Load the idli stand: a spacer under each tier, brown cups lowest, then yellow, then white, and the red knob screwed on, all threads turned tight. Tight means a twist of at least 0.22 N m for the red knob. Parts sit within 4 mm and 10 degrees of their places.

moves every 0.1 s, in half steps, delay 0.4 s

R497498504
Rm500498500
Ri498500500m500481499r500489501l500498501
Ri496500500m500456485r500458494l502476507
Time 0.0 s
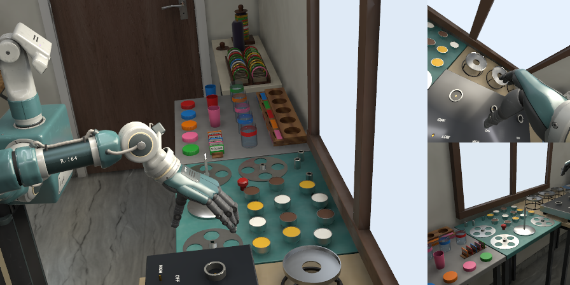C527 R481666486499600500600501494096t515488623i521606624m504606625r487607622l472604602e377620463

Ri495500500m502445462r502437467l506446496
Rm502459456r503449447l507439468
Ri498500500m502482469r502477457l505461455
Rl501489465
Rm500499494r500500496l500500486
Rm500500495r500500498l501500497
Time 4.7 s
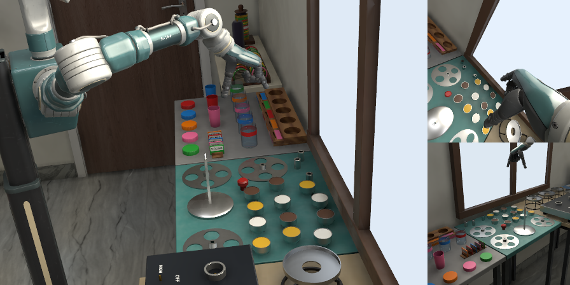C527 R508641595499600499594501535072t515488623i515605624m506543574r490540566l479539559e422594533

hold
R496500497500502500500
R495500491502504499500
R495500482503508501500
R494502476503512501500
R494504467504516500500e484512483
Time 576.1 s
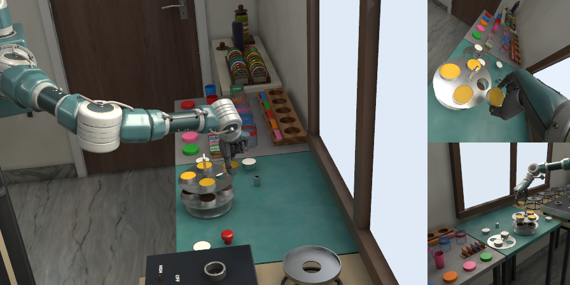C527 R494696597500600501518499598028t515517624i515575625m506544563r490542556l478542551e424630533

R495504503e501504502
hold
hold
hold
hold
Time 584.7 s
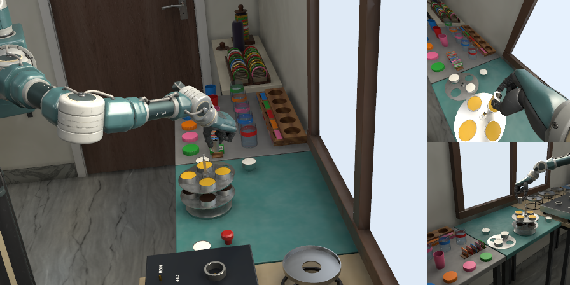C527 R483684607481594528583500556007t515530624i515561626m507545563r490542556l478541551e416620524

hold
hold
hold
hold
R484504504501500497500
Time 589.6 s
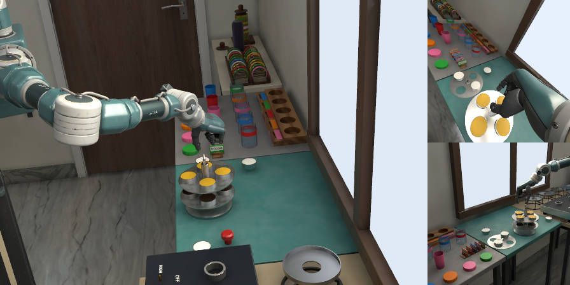C527 R477687614484595525583500555020t515523624i515572626m506544574r490540566l479540559e415620523

R497564594492506493500
R504582572493504495500
R506594555493504495500
R505598536
R501590524
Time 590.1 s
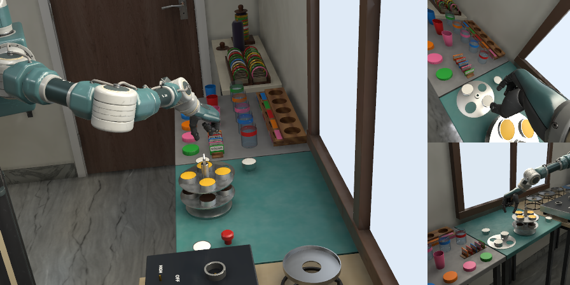C527 R475695642489597519586500552020t515523624i515572626m506544574r490540566l479540559e431624542

R499570512499500498500e501536527
R497546506
R497522504
R496510502
hold
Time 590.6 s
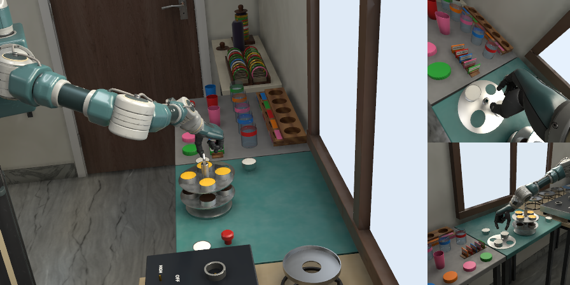C527 R476718652491598515587500550020t515523624i515572626m506544574r490540566l479540559e437637558

hold
R498498501
hold
hold
R496512502500502500500
R496524505
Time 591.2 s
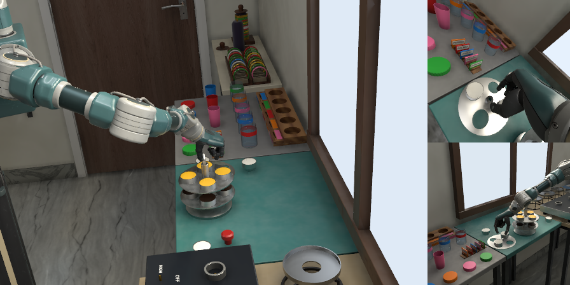C527 R476723653492599515587500550020t515523624i515572626m506544574r490540566l479540559e437641561

R496534505
R496532505
R495528503
R495522503
R496518502
R496514502
R496508502
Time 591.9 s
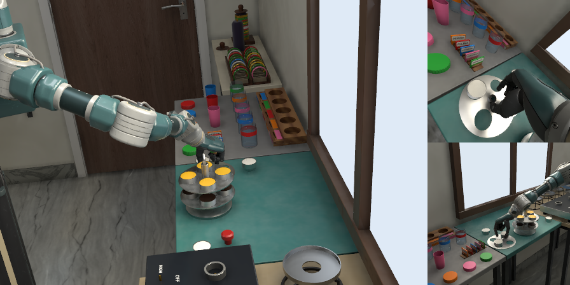C527 R476728653492598515587500549020t515523624i515572626m506544574r490540566l479540559e436644563

hold
hold
Rt500503500i500495499
Rt500505500i500493499
hold
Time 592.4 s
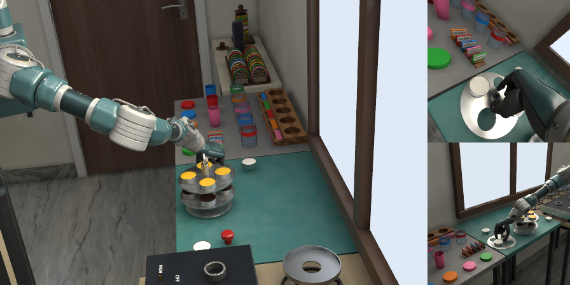C527 R476733654492598515587500549020t515523624i515572626m506544574r490540566l479540559e436647564

Rt500504500i500496500
R498500501t500504500i500497500
Rt500504500i500496500
Rt499499500i500496500
Rt500503499i500498499
Rt500510497i501492497m500500498r500500498l500500499
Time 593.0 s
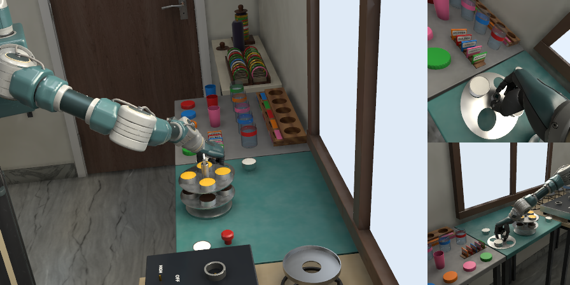C527 R476733654492598515587500549012t515527624i515565625m506544574r490540566l479540559e436647564

Rt501517495i502487495m500500497r500500497l500500497
Rt501518494i502485495m500500497
Rm500500497r500500497
Rt502516495m500500497r500500497l501501498
Rm500500497l501501498
Rm500500497r500500497l500501498
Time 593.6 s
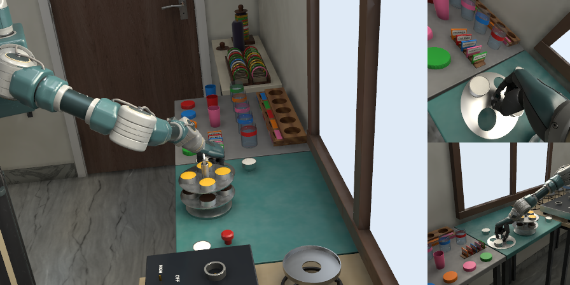C527 R476733654492598515587500549008t515530624i515562625m506544572r490540563l479540557e436648564

hold
Rm500500497r499501497l500500498
hold
Rm500500497l500501498
hold
R498496501m500501498r500501499
R498492501
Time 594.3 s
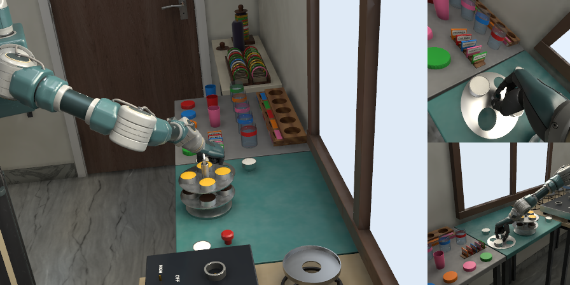C527 R476733654492598515587500549007t515531624i515562625m507544566r490541558l479541553e436648564

R498488501
R496486502r500502499l500500499
R496486502
R496486502
R498486501
R497486499e507484501
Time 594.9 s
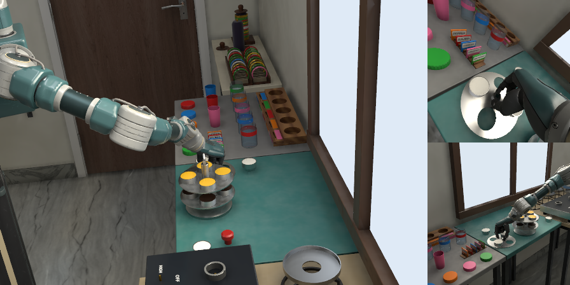C527 R476732654492598515587500549008t515531624i515562625m507545563r490542556l478542551e436647564

R498484501e506482499
R498482501e504486498
R496478502
R497472499
R498462501500502500500
